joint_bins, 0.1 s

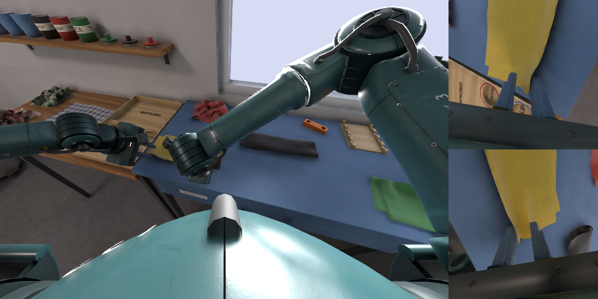R joints 106 -2 -112 113 -112 81 43, 385 44 828, 53 -7 -84, 82 -21 53, 22. L joints 105 74 -119 130 -118 51 -40, 434 250 828, 49 -20 -85, -82 22 -52, 22. Torso joints 283. Base. Head 0 49. Camera 108 0 1208, 66 0 -75, 0 -100 0

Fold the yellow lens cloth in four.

130 128 131 129 131 129 127 52 131 130 129 130 132 131 126 51 127 128 128 128 128 128
